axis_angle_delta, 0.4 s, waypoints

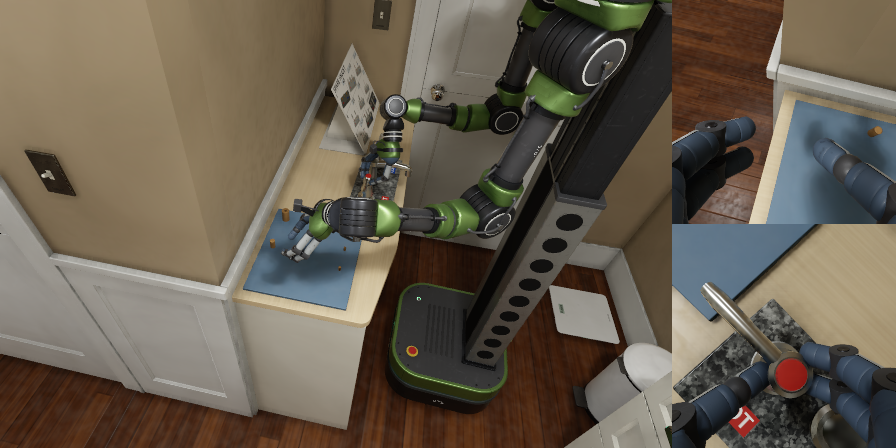R 440 -41 123, 39 24 -89, 76 -63 17, 18, tips 0 -16 144, 12 19 146, -12 19 146. L 558 407 246, 63 13 -77, 20 -98 0, 40, tips 0 29 145, 12 -28 147, -12 -28 146. Base. Camera 333 1028 988, 13 -69 -71, -97 -24 5

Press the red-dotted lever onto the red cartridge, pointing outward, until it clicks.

right position: -0.1 0.0 -2.3; rotation: 0.81 0.29 0.51 0.3; gripper: 0.3; thumb: 0.0 3.4 -2.1; index: 0.0 -2.9 -1.4; middle: 0.0 -2.9 -1.4
left position: 0.0 0.0 0.0; rotation: -0.06 -0.03 -1.00 0.5; thumb: 0.0 0.0 0.0; index: 0.0 0.1 0.1; middle: 0.0 0.0 0.0
base: 0.0 -0.1 0.0
